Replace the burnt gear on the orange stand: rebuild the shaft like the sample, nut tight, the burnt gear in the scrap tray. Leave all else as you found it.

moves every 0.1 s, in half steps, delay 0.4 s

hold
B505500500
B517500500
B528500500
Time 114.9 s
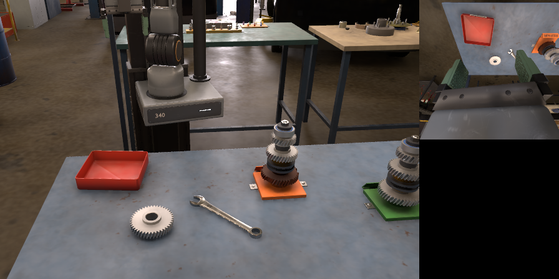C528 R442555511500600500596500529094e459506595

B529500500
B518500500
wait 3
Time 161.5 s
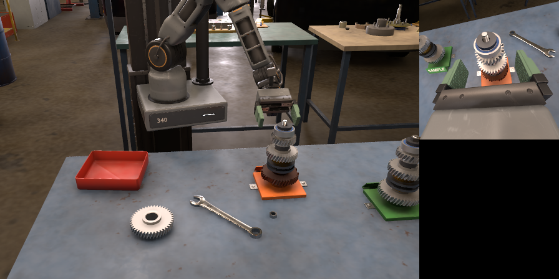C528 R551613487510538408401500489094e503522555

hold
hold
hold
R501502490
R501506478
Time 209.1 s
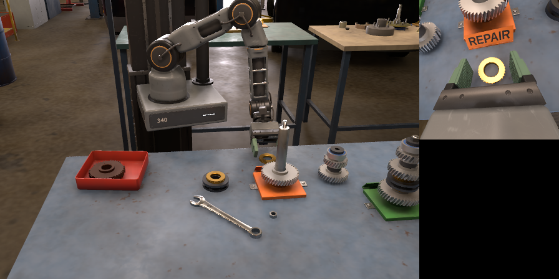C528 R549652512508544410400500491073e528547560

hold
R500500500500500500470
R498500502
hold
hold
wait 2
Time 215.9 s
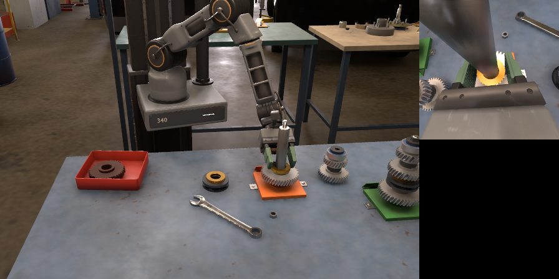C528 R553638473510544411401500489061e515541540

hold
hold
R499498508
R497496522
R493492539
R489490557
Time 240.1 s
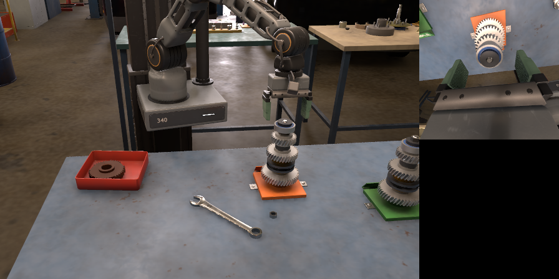C528 R552602476501600492401500489094e496525539

hold
R500502500500500500460
R500508500500500500460
R500514500500500502460
R500516500
R500514500500500500460
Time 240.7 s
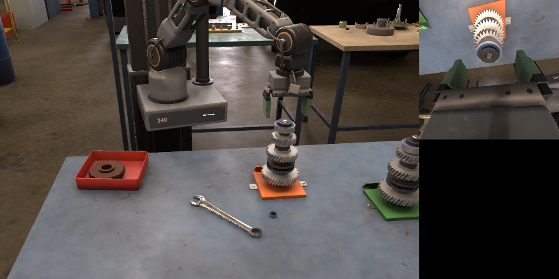C528 R552600476500600500401500489094e496527537

R500514500500500498467
R500512500
R500512500
R500514500
R500514500
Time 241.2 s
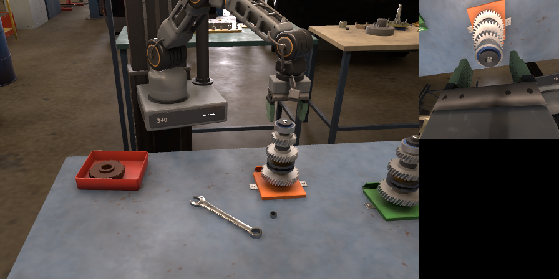C528 R552604476500600500401500489064e497528536

R500514500
R498514500
R498520500
R500526500500500502500
R500532500
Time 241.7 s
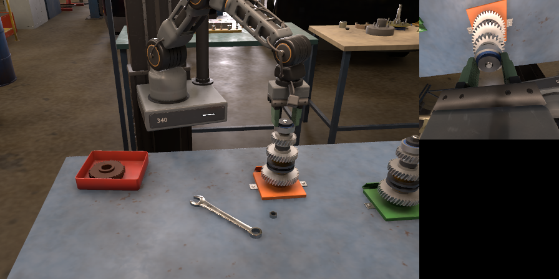C528 R552607476500600500401500489045e497528535

R500538500
R498540500
R498540500
R500540500
R500542500
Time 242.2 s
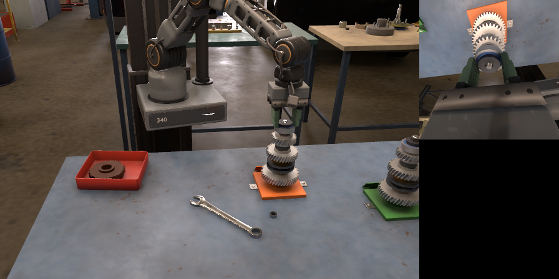C528 R552608476501600499401501489045e498529535

R500544500
hold
hold
R498530500
R498516500
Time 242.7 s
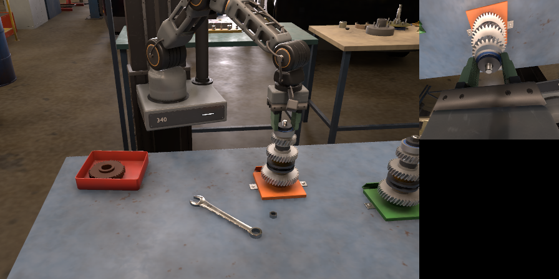C528 R552610476501600499401500489045e498530535

R498496500
R498476498500502500500
R496468483
R490476468500506500500
R485494444500510500500
R481508427500512500500
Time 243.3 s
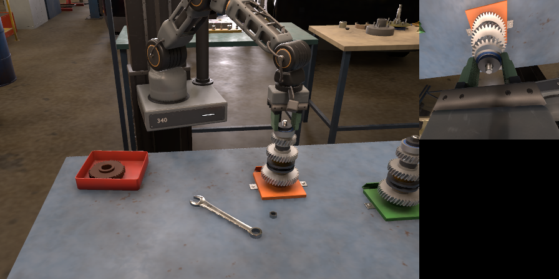C528 R552610476500600500401500489045e498529535

R477518414500512500500
R477528410500514500500
R478544419500514500500
R482558433500512500500
R486566450498508500500
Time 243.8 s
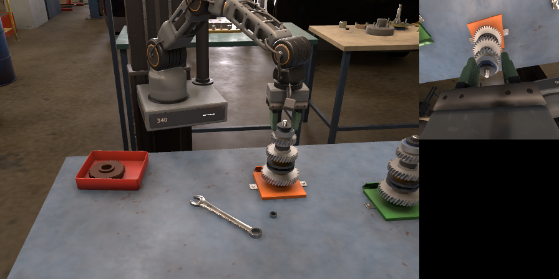C528 R549606465500600500400500496045e497534529

R490570465498506500500
R495570477
R498570486
R499568492
R498568498500502500500
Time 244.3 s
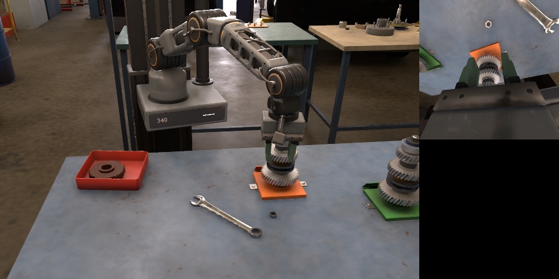C528 R543620445500600500400500507045e499555514

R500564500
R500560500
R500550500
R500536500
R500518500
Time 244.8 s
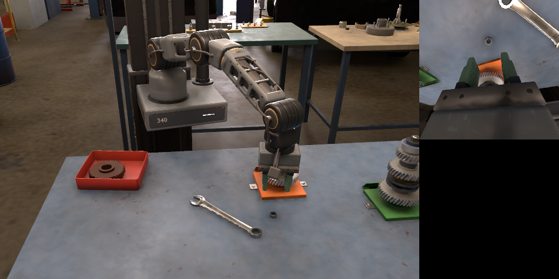C528 R543639442500600500400500509045e500566511

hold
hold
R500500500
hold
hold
